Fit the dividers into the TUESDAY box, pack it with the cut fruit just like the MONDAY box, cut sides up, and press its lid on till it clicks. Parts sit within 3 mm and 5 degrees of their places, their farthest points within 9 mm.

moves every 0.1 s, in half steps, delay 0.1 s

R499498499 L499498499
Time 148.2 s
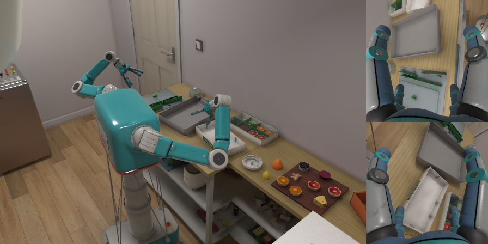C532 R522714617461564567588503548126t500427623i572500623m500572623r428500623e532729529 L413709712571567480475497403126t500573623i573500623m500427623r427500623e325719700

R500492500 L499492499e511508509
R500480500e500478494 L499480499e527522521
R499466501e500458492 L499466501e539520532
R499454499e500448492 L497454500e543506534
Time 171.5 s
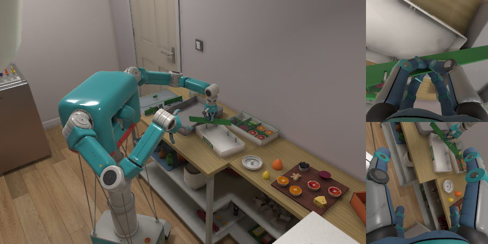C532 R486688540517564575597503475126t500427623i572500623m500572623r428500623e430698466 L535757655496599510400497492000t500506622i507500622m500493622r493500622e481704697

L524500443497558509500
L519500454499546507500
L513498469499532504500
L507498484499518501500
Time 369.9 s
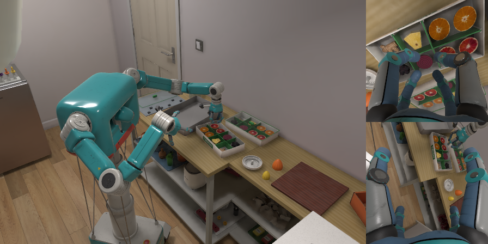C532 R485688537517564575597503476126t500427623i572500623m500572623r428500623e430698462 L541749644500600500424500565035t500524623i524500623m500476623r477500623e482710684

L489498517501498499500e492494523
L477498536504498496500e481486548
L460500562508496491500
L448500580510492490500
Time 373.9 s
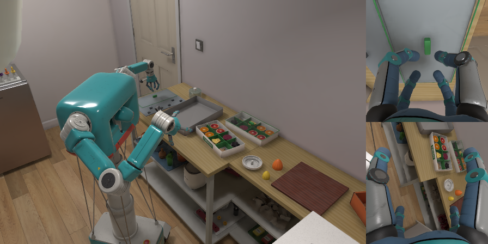C532 R485688537517564575597503476126t500427623i572500623m500572623r428500623e430698462 L432768794513599509402511518036t500525623i524500623m500475623r476500623e390704726

L497542500507498487500
L499548501507500487500
L500542503504500490500
L504534504
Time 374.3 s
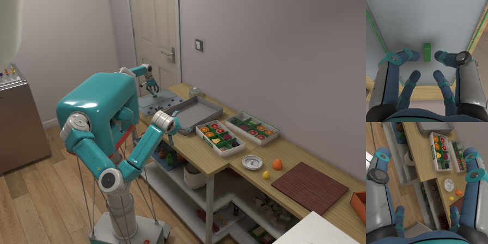C532 R485688537517564575597503476126t500427623i572500623m500572623r428500623e430698462 L432776794520597514403518518036t500525623i524500623m500475623r476500623e389710724

L504528504
L504522504
L503516503
hold
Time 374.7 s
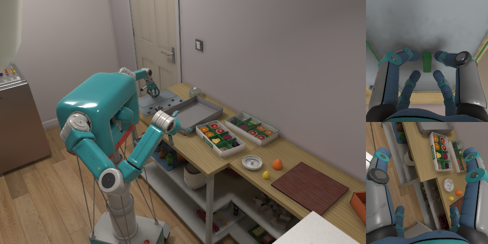C532 R485688537517564575597503476126t500427623i572500623m500572623r428500623e430698462 L433783794522596514404520518036t500525623i524500623m500475623r476500623e393713724

hold
hold
Lt500496500i496500500m500505500r505500500
hold
Lt500496500i496500500m500505500r505500500
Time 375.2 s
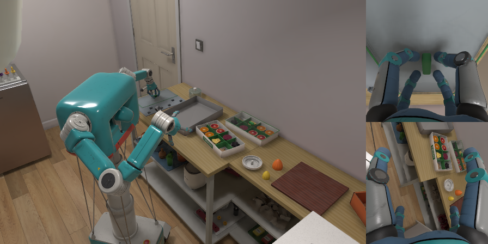C532 R485688537517564575597503476126t500427623i572500623m500572623r428500623e430698462 L433784795522597514403519518030t500521623i522500623m500478623r479500623e393713724

Lt500496500i496500500m500505500r505500500
Lt500496500i495500500m500506500r505500500
Lt500496500r505500499
Lt500496500i501500500m500500499
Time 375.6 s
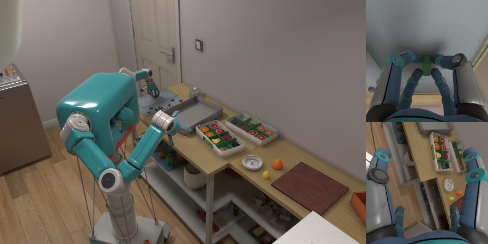C532 R485688537517564575597503476126t500427623i572500623m500572623r428500623e430698462 L433784795522596514404519518022t500517623i519500623m500481624r483500624e394713724

Lt500496498i493500497m500509496r508500496
Lt500487493i480500489m500523487r521500488
Lt500480487i468500479m500534477r531500478
Lt500478485i468500476m500534474r533500475
L500494500t500481488i471500481m500530479r530500479
L500490500t500486492i477500486m500525485r524500485
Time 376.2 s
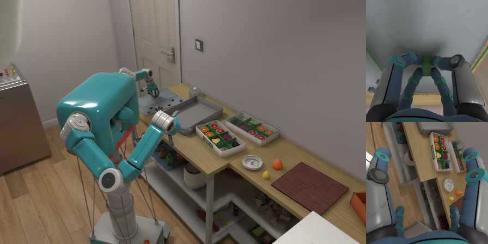C532 R485688537517564575597503476126t500427623i572500623m500572623r428500623e430698462 L433784795522596514404520518017t500514621i516500622m500484623r485500622e393713724

L500488500
L500490500
hold
L499496501
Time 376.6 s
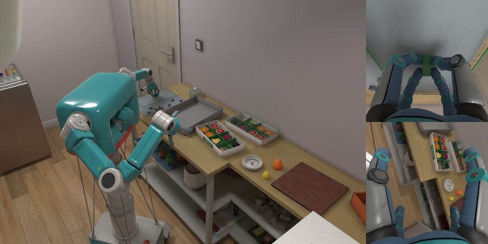C532 R485688537517564575597503476126t500427623i572500623m500572623r428500623e430698462 L434783795522596514404520518017t500514622i516500622m500484623r485500622e393713724

hold
hold
L499474499
L500448497
L501432499
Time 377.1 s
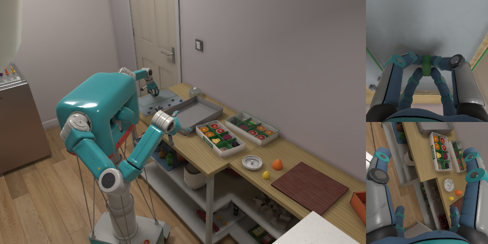C532 R485688537517564575597503476126t500427623i572500623m500572623r428500623e430698462 L433781795522596514404520518017t500514622i516500622m500484623r485500622e392712724

L504428496500502500500t500484490i474500483m500528481r527500482
L518428478501508501500t500482488i471500480m500531478r530500479
L533434460500514503500t500480486i469500477m500533475r532500476
L551456435499520504500
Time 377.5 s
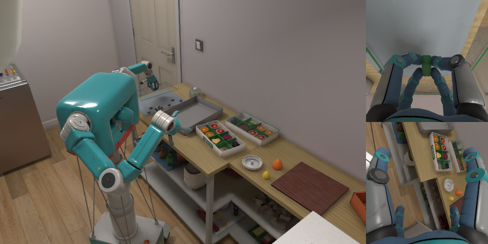C532 R485688537517564575597503476126t500427623i572500623m500572623r428500623e430698462 L435766793522596514404519520017t500514621i516500622m500484623r485500622e386706725

L566478420499526504500t500480487
L572492411499530504500
L575494408499532504500
L576494410499532504500
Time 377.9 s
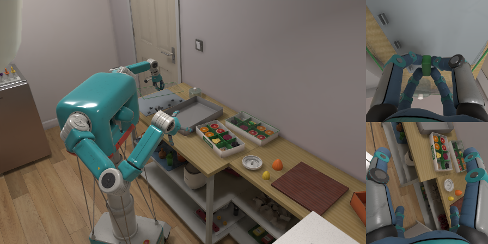C532 R485688537517564575597503476126t500427623i572500623m500572623r428500623e430698462 L450760774521597509410516540016t500514621i516500622m500484623r485500622e384704724

L576494410499532504500
L575494408499532504500
L575492408497532503500
L573494410497530503500
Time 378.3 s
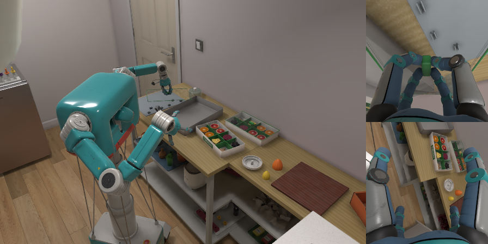C532 R485688537517564575597503476126t500427623i572500623m500572623r428500623e430698462 L467759754519598504422513561016t500514621i516500622m500484623r485500622e391704727

L573494410499530501500
L573496410499532501500
L573496410499532501500
L573496410499530501500
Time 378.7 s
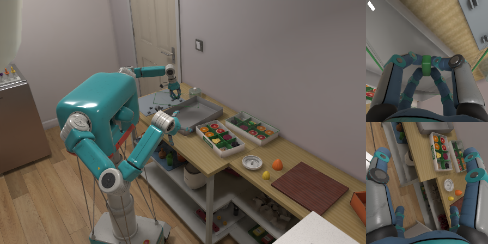C532 R485688537517564575597503475126t500427623i572500623m500572623r428500623e430698462 L481758736518598499436513575016t500514621i516500622m500484623r485500622e400705729

L572496408497530500500
L571498410497532500500
L571498410497532500500
L571498410496530499500
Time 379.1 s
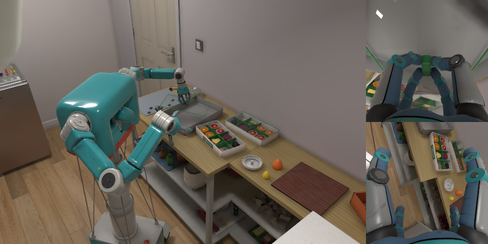C532 R485688537517564575597503475126t500427623i572500623m500572623r428500623e430698462 L497758715517598494455513588016t500514621i516500622m500484623r485500622e417705729

L569500408496530499500
L569500408497530497500
L570500407497532497500
L570502407497530497500i468499477r532499476
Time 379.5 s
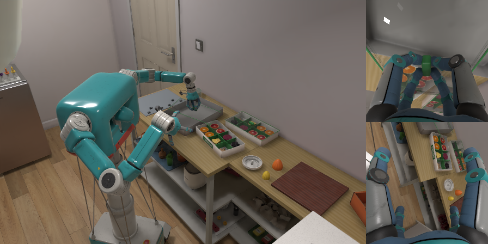C532 R485688537517564575597503475126t500427623i572500623m500572623r428500623e430698462 L513759695515598488477515596016t500514621i516500622m500484623r485500622e436708724

L570502407497530497500i468499477r532499476
L569502405496530496500i468499477r532499476
L569502405496532496500i468499477r532499476
L569502405496532496500i468499477r532499476
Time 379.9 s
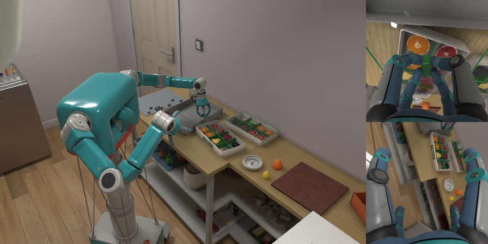C532 R485688537517564575597503475126t500427623i572500623m500572623r428500623e430698462 L530760671513597482504518598016t500514621i516500622m500484623r485500622e459714709

L569502408497530494500i468499477r532499476
L565504413497528494500i468499477r532499476
L558508420496526496500t500481488i468499477r532499476
L539518446496516496500i468498477r532498476
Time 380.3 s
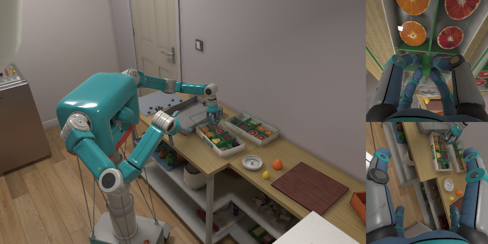C532 R485688537517564575597503475126t500427623i572500623m500572623r428500623e430698462 L545761651511597477526520594016t500514621i516500622m500484623r485500622e474715693

L518524473499508496500i468498477r532498476
L504516493i468498477r532498476
Li468498477r532498476
Li468498477r532498476
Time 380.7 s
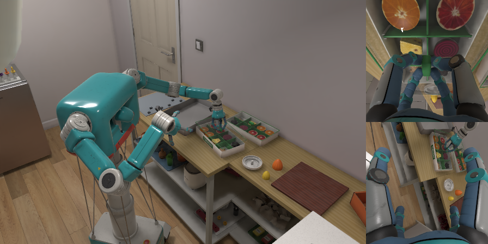C532 R485688537517564575597503475126t500427623i572500623m500572623r428500623e430698462 L549766645512596475533520592016t500514621i516500622m500484623r485500622e476716689

Li468498477r532498476
L497498503499500501500i468498477r532498476
L499508507497500506500i468498477r532498476
L502520510496500510500i468498477r532498476
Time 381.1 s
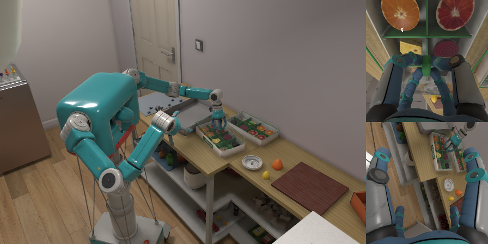C532 R485688537517564575597503476126t500427623i572500623m500572623r428500623e430698462 L549766645511596475532521592016t500514621i516500622m500484623r485500622e476716688

L502520507497500509500i468498477r532498476
L500514503i468498477r532498476
L496506501i468498477r532498476
L492500503i468498477r532498476
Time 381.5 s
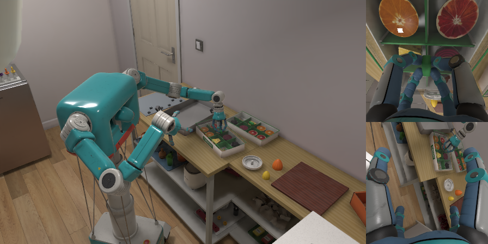C532 R485688537517564575597503476126t500427623i572500623m500572623r428500623e430698462 L549770646506596473531524592016t500514621i516500622m500484623r485500622e477717686

L493500502500500497500i468498477r532498476
L496504501500500494500i468498477r532498476
L496506501500500494500i468498477r532498476
L496504501500500494500i468498477r532498476
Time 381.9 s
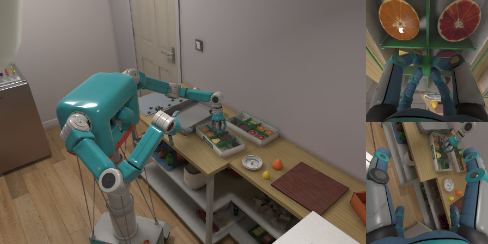C532 R485688537517564575597503476126t500427623i572500623m500572623r428500623e430698462 L548772647508596473532523592016t500514621i516500622m500484623r485500622e476718687

L497502500i468498477r532498476
L497502500i468498477r532498476
L499502501i468498477r532498476
Li468498477r532498476
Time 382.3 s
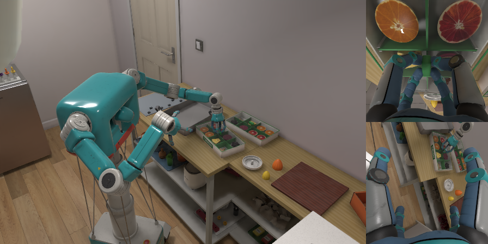C532 R485688537517564575597503476126t500427623i572500623m500572623r428500623e430698462 L548773647511596473532522592016t500514621i516500622m500484623r485500622e475719688

L497498500i468498477r532498476
Li468498477r532498476
Li468498477r532498476
L497504500i468498477r532498476
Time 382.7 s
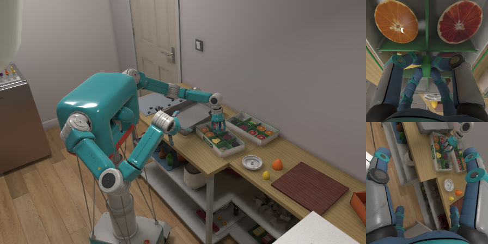C532 R485688537517564575597503476126t500427623i572500623m500572623r428500623e430698462 L548773647511596473532522592016t500514621i516500622m500484623r485500622e475719688

L499510501i468498477r532498476
L499516501i468498477r532498476
L499520501i468498477r532498476
L499526501i469497477r532497477
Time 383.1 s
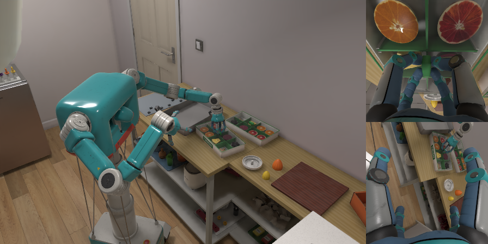C532 R485688537517564575597503476126t500427623i572500623m500572623r428500623e430698462 L548773646511596473532522592016t500514621i516500622m500484623r485500622e475719688

L499532501t500480487r532500476
hold
hold
hold
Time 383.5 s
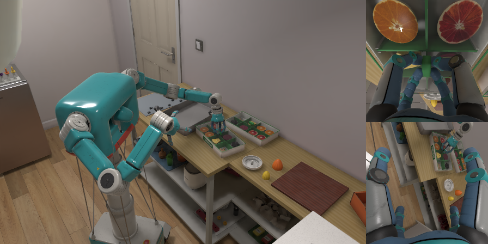C532 R484688536517563575597503476126t500427623i572500623m500572623r428500623e430698462 L548773646512595472532523592016t500514621i516500621m500484622r485500622e475719688

L496538501
L496542501
L496542501
hold
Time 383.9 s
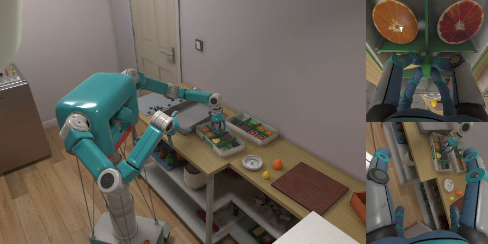C532 R484688536517563575597503476126t500427623i572500623m500572623r428500623e430698462 L548774646512595472532523592016t500514621i516500621m500484622r485500622e475719688

hold
L497526500
L497514500
L497506500
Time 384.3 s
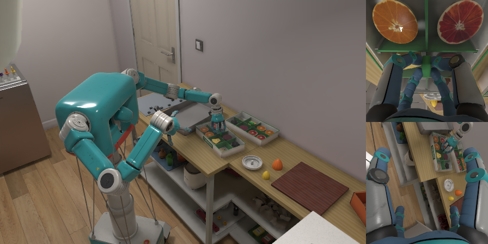C532 R484688537517564575597503476126t500427623i572500623m500572623r428500623e430699462 L548774646512595472532523592016t500514621i516500621m500484622r485500622e475719688

L497502500t500484491i475500485m500527483r526500483
Lt500495498i491500496m500510496r510500496
Lt500501500i501500500m500499500r499500500
L497502500t500502500i502500500m500498500r498500500
